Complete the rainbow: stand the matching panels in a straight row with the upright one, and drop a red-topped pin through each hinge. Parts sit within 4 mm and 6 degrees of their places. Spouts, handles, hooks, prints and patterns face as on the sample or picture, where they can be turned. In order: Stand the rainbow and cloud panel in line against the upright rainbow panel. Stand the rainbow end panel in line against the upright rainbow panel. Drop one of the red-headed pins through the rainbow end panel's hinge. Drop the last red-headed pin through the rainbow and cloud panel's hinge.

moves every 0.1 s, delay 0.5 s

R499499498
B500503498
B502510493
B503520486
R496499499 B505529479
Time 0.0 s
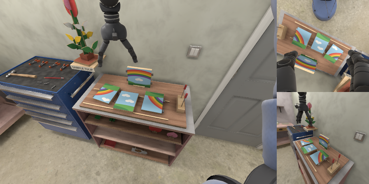C544 R473574385500600500401500484152t500408677i515590678m485590678e576466350 E491544

B507538473
B508546467
B509553462
B511558458
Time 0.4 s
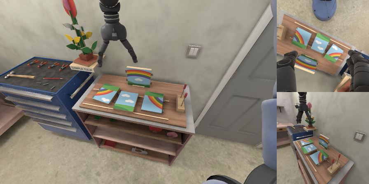C544 R472574385500600500401500484152t500408677i515590678m485590678e574466350 E491544

B512562456
B512565454
B512566454
B512565454
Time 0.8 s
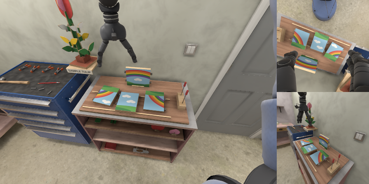C544 R472574385500600500401500484152t500408677i515590678m485590678e575466350 E491544

B512563455
B511559457
B510553462
B508548467
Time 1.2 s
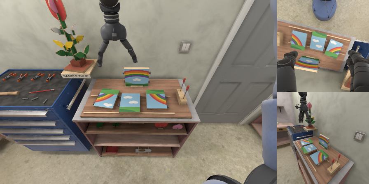C544 R473574385500600500401500484152t500408677i515590678m485590678e576466350 E491544

B507541471
B505531478
B504522485
B502512491
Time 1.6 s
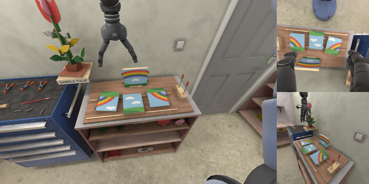C544 R473574385500600500401500484152t500408677i515590678m485590678e577466350 E491544

hold
hold
hold
hold
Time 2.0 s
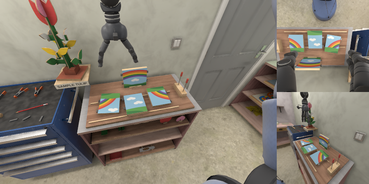C544 R474574385500600500401500484152t500408677i515590678m485590678e578466350 E491544

hold
hold
hold
hold
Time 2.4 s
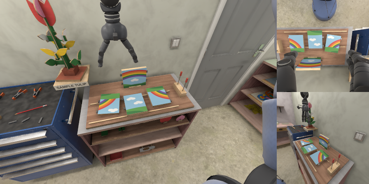C544 R473574385500600500401500484152t500408677i515590678m485590678e576466350 E491544

E500499
E500492
E500481
E501477
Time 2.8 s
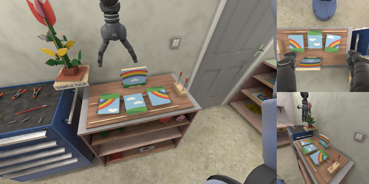C544 R473574385500600500401500484152t500408677i515590678m485590678e576466350 E491544

hold
hold
hold
hold
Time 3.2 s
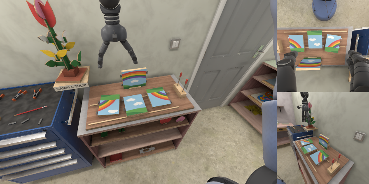C542 R473574384500600500401500484152t500408677i515590678m485590678e576466350 E491542

hold
hold
hold
R496504498
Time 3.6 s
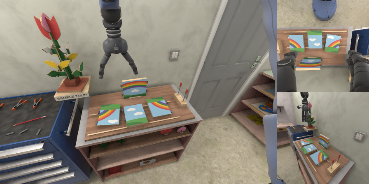C539 R473576384500600500401500485152t500408677i515590678m485590678e576468349 E491539

R494511497501500500500
R490521497503501500500
R486529497504501500500
R483536496504501501500e486517515
R481542495505502501500e484519516
R481543494506502501500e482522517
R481544494505502501500e480524517
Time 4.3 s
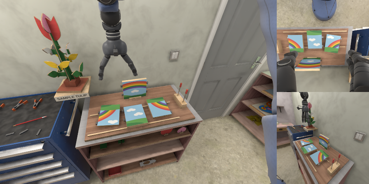C539 R472579384500600501401500485152t500408677i515590678m485590678e574470351 E491539

R481544494505501501500e479525517
R480544495506501501500e476525516
R480544495506502502500e475526515
R481544495505502502500e475527514
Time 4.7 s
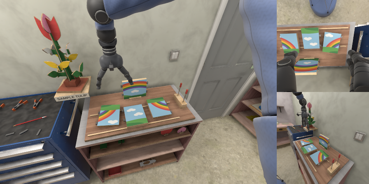C539 R465597383500600508401501487152t500408677i515590678m485590678e566478358 E491539

R483542495505501501500e475527513
R485540496504501501500e477528512
R488535496503501501500e481525510
R492528497e486521508
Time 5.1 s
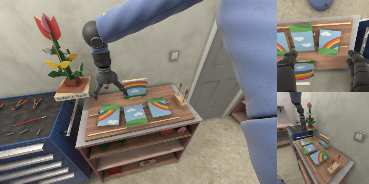C539 R456617381499599515401500490152t500408677i515590678m485590678e555488365 E491539

R496518498502500500500
R498510499
R499504498
hold
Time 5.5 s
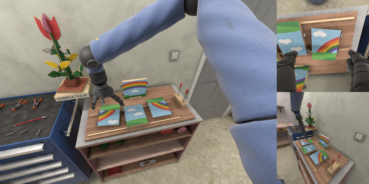C539 R449636380498598521400500492152t500408677i515590678m485590678e544499369 E491539

hold
hold
hold
hold
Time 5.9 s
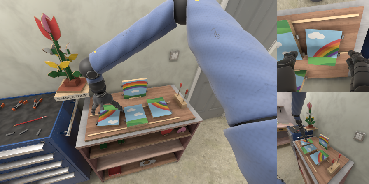C539 R448643379498597523400500492152t500408677i515590678m485590678e541503371 E491539

hold
R498498498
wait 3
R499503499
R499508499
R499514499501500501500
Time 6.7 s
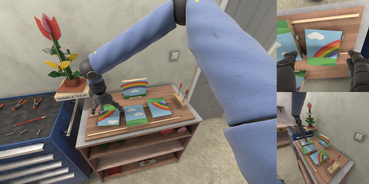C539 R448643379498597523400499492152t500408677i515590678m485590678e541503371 E491539

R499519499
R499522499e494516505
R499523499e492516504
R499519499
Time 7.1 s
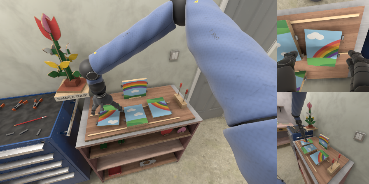C539 R447645379498597523400499492152t500408677i515590678m485590678e541505371 E491539

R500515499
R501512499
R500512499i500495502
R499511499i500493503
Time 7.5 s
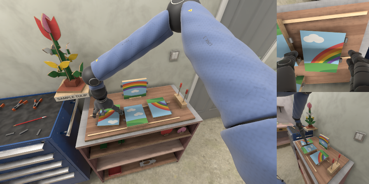C539 R447655379497597524400499492152t500408677i515590678m485590678e538511373 E491539

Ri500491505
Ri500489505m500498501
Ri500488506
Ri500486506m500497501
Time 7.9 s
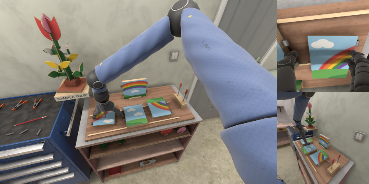C539 R447658380492597523400494492152t500408677i515597675m485592678e541515375 E491539

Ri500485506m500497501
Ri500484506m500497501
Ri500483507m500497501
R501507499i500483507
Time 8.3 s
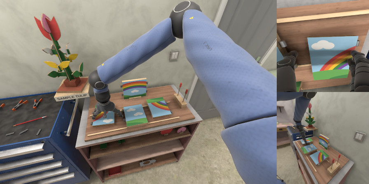C539 R446658380490597523401492492152t500408677i515597675m485592677e543515376 E491539

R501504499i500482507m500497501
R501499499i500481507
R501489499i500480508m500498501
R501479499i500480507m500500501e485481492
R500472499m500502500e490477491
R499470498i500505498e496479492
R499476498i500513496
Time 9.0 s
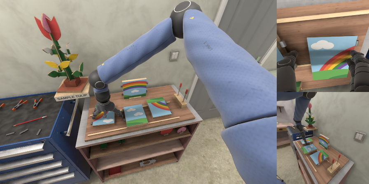C539 R446658380491597523401493492152t500408677i515595676m485590678e543515375 E491539

R500483499i500513495
R499491500i500508497
hold
hold
